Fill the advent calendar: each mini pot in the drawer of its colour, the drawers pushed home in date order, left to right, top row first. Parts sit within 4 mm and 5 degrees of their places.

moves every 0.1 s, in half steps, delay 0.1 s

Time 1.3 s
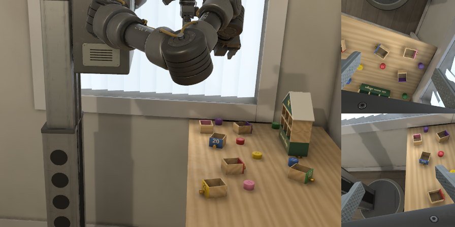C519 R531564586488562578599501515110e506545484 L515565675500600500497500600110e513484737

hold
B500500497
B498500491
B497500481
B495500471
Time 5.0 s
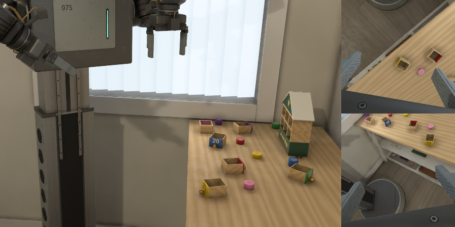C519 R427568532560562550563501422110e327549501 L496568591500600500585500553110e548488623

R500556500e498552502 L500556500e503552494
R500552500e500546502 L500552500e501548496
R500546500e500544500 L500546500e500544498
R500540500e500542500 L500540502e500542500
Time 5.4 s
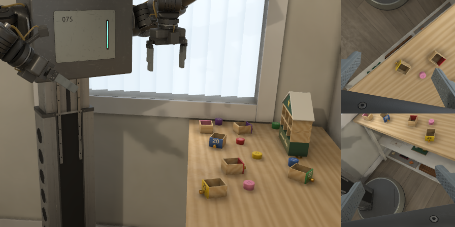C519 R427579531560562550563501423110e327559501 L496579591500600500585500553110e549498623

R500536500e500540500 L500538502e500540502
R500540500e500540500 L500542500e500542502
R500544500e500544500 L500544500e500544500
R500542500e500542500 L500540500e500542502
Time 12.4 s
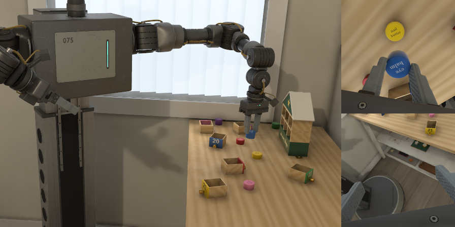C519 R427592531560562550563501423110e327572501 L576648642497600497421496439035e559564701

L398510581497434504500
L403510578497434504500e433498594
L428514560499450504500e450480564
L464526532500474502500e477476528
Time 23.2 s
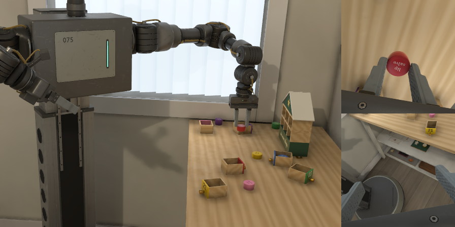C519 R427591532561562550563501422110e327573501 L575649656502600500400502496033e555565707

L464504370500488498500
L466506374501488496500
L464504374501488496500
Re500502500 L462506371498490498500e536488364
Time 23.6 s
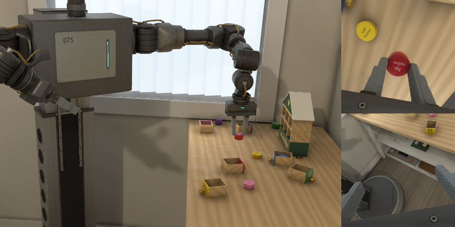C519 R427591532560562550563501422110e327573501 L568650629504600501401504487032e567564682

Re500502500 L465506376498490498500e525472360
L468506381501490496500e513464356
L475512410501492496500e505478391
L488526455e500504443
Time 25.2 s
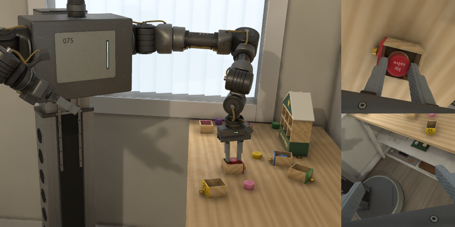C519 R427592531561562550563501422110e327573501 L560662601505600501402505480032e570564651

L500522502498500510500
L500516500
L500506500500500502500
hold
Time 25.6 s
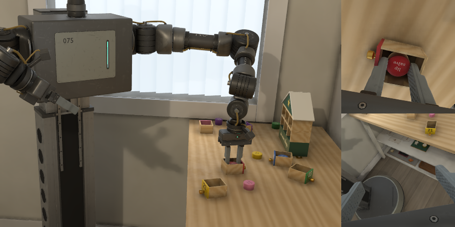C519 R427591532561562550563501422110e327573501 L560666601500600500402500480032e570566652

hold
hold
L500498500500500500522
L500496498
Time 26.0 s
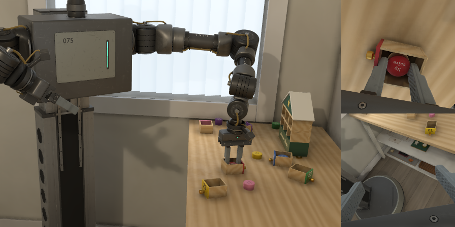C519 R427591532561562550563501422110e327573501 L560666601500600500402500480032e570566652

L500494500
L500494500500498500500
L504492503500490500500
L508490503500478500500
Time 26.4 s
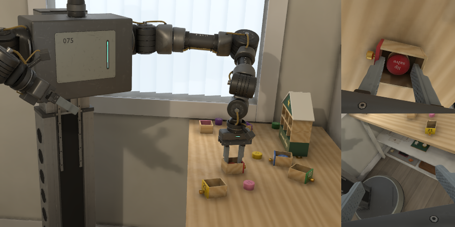C519 R427592532561562550563501422110e327573501 L560665601500600500402500478042e570566653

L515492507500454500500e501492508
L520496512500434500500
L524500514500420500500
L526502515500416500500
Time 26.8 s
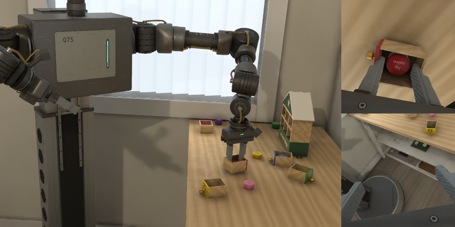C519 R427592531560562550563501422110e327573501 L563664603500600500417500445042e570565656

L528500515500414500500
L528500513500414500500
L526500515500414500500
L524500514500416500500e500500514
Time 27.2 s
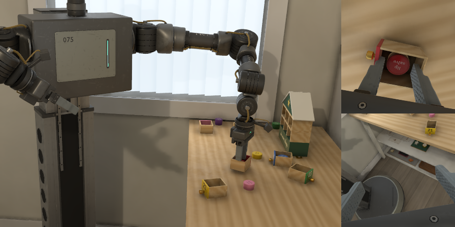C519 R427592532561562550563501422110e327573501 L569664605500600500465500406042e570567660

L526500515500414500500e500496514
L528500513500414500500
L526500515500414500500
L526500515500414500500
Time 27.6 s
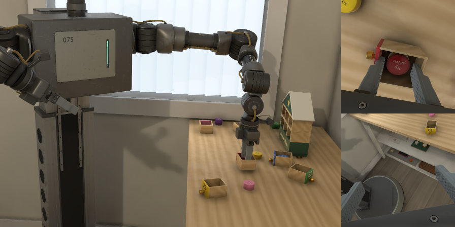C519 R427592532561562550563501422110e327573501 L574664608500600500518500402042e570567662

L526500513500418500500
L522502512502426500500
L515508509502448500500
L509514504500470500500
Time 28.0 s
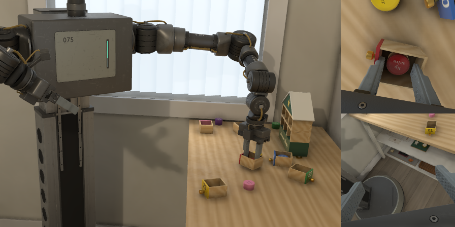C519 R427591532561562550563501422110e327573501 L579664611500600500570500429042e570568664

L504512501
hold
L500504502500500500500
hold
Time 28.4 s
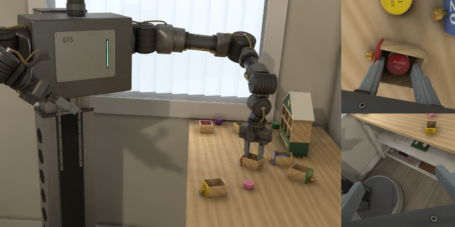C519 R427592532561562550563501422110e327573501 L580666611500600500579500439042e570569664

hold
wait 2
L500504500500500500492
hold
hold
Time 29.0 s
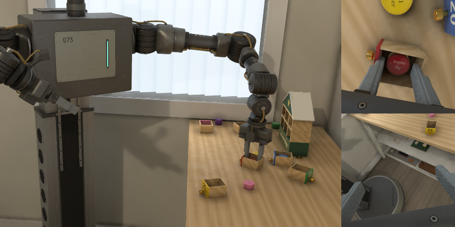C519 R427592532561562550563501422110e327573501 L580666611500600500580500440033e570569664

hold
L500500502500502500500
L500486502
L502466502500500500500
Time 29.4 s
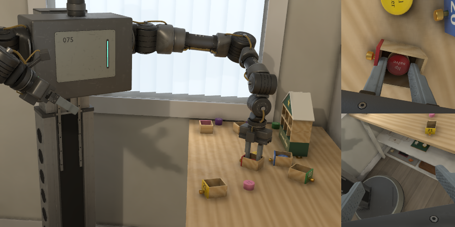C519 R427592531561562550563501422110e327573501 L580666612500600500579500439034e570569665

L510446524500488500500
L524434559500470500500
L538454592500452500500
L545488614500442500500
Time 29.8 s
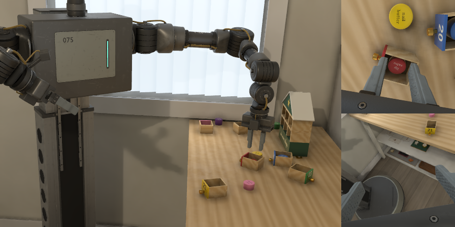C519 R427592531561562550563501423110e327573501 L585654622500600500590500456034e568565677

L536520592502454500500
L521536551502476500500
L507530516500492500500
hold
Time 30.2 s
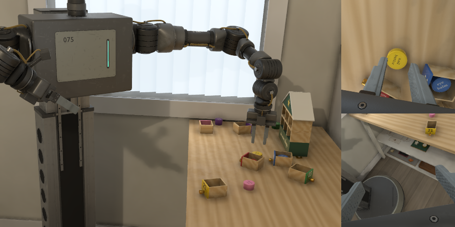C519 R428591532561562550563501422110e327573501 L590659635499600500597501476034e566566685

hold
hold
hold
L500518500500500500524
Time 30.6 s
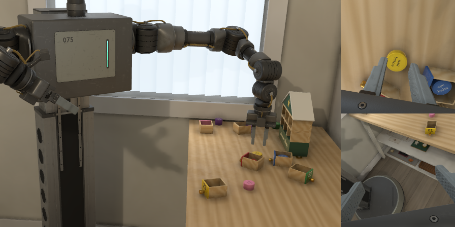C519 R427591532561562550563501422110e327573501 L590659635500600500597500477034e566566685

L500536500
L500546502
L500540502e507506483
L500524502
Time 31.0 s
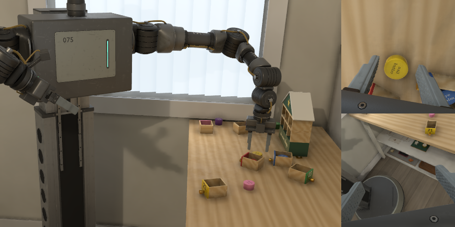C519 R427592532561562550563501422110e327573501 L590668635500600500597500477058e566568683

L500508498500500498500
L498500500
hold
hold
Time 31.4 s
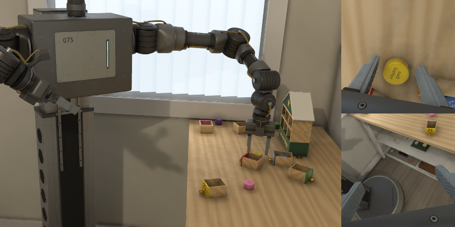C519 R427591531561562550563501422110e327573501 L590669635500600500597500477058e566568682

L500500500500500500460
L500500500500500500460
L500500500500500500460
L500500500500500500460
L500500500500500500462
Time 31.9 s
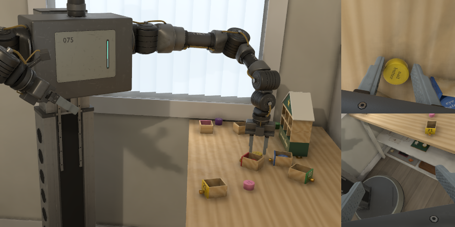C519 R427592532561562550563501422110e327573501 L590669635500600500597500477037e566568682

hold
L500488500
L500470500
L495440495
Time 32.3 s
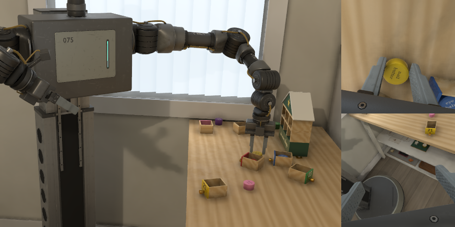C519 R427592531560562550563501422110e327573501 L590667635500600500597500477037e566567683

L488408486500496502500
L469408458502492502500
L445442421501486504500
Re500502500 L428480394501480504500e521486418
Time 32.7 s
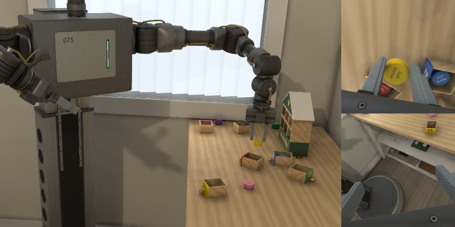C519 R427591532561562550563501423110e327573501 L587652632500600500598500480037e566564684

L419498384501478504500e520474400
L417502384501478504500e516474389
L417504386499478504500e509486390
L417504386499478504500e502486385
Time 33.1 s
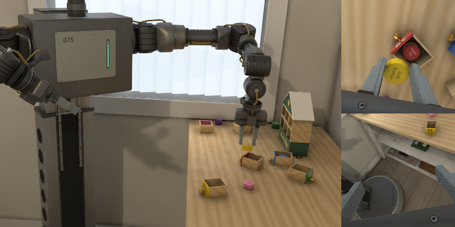C519 R428591531560562550563501422110e327572501 L571650609497600501600503494037e570560664

L419504386499478504500e494488383
L419504386499478506500e486498384
L418506388499478506500e480506387
L420504388499478504500
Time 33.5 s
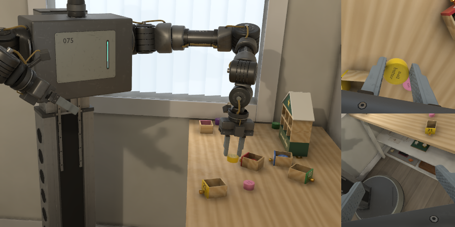C519 R427592531560562550563501422110e327573501 L554651585494600500599505510037e569558640

L422504391497478504500
L438514416498484502500
L467526456498492502500
L490528486
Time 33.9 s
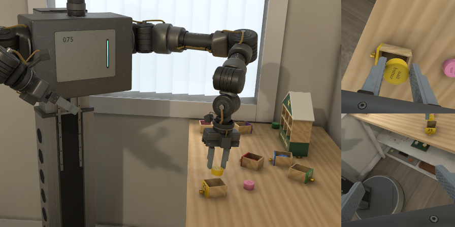C519 R427592531561562550563501422110e327573501 L538653562492600499597508525037e561562616

L502518500
hold
L500500500
hold
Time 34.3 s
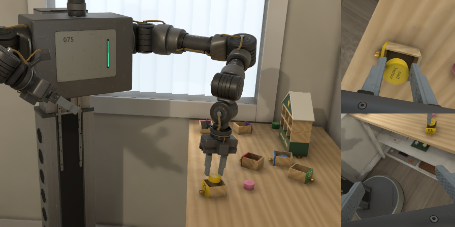C519 R428591532560562550563501422110e327573501 L538657561492600498596509525037e561564616

hold
hold
L502512500
L502524500502498498500
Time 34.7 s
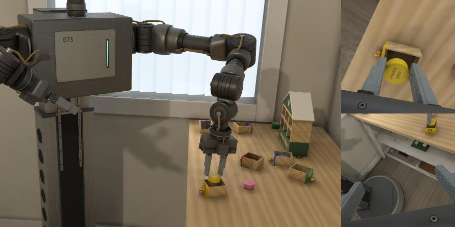C519 R427591532561562550563501422110e327573501 L537657561492600498596509525037e561565616

L502526500
L502518498
L502510500
L504506503
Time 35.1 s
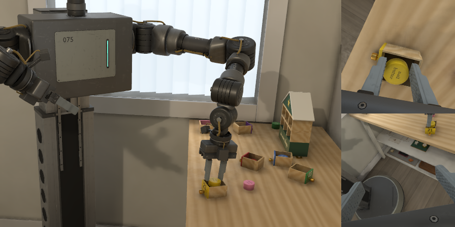C519 R427592531561562550563501422110e327573501 L538662561492600499596508526037e560567614

L504504501500500498500
L502508500501500494500
L500518500502502490500e491498482
L500524502502502488500e489504480
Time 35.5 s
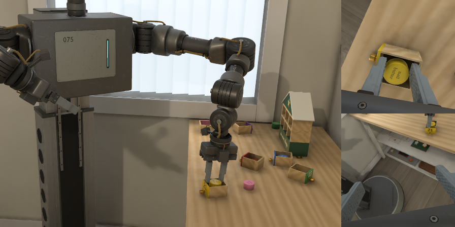C519 R427592532561562550563501422110e327573501 L538663561495600499596505526037e559568613

L502516500502500490500
L500506500
hold
hold
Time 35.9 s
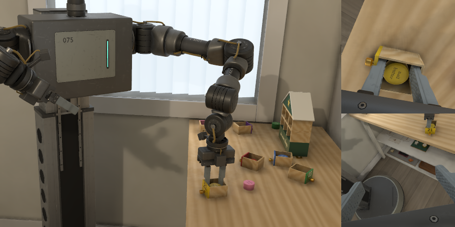C519 R427591531561562550563501422110e327573501 L538666561500600500597499526037e558568611

L500498500500500500517
L500496500
L500494500
L500492502
L500480502
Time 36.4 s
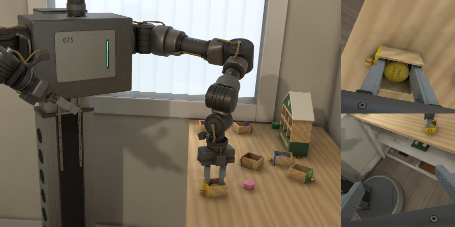C519 R427592531561562550563501422110e327573501 L538665561500600500597499526041e558568611

L500462502
L503432505
L512412514500502500500e512430524
L534426547500506500500e521426553
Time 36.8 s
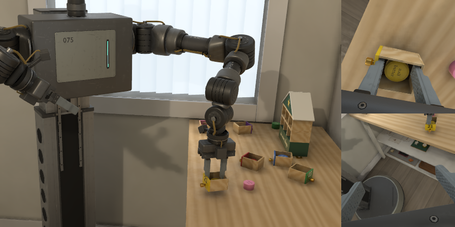C519 R427592531560562550563501423110e327573501 L539655562500600500597500526042e560559614

L561454580502512500500
L576480601502514502500
L582494610500514502500
L584500612500514500500
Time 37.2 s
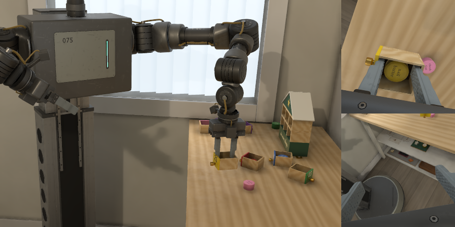C519 R427592531561562550563501422110e327573501 L552646579500600500598500518042e567553636

L582500610500516500500e517500621
L580500612500516500500e508500617
L582500612500514498500
L584500612502514498500
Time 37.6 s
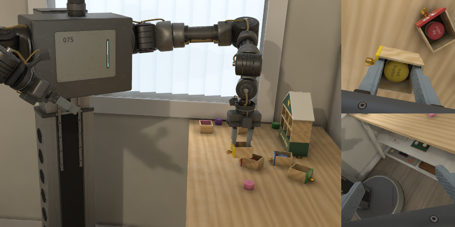C519 R427592531561562550563501422110e327573501 L569646602500600500600500507042e570554661

L584500610502516500500
L579500605500516500500
L575500603500514498500
L567498591500512498500
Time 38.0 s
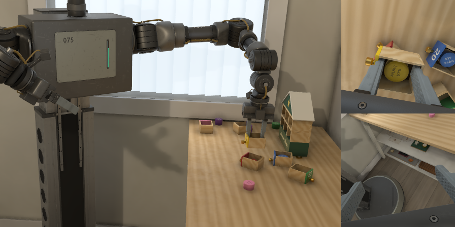C519 R427592532561562550563501422110e327573501 L586647625499600500600501496042e567558681

L561498580500510498500
L554504571500510498500
L548512561500510498500
L538530547
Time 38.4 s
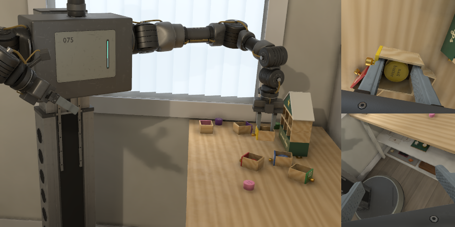C519 R427591532561562550563501422110e327573501 L598647642500600500599500488042e564561689

L524548535502504500500
L513560517
L505562505
L500552500
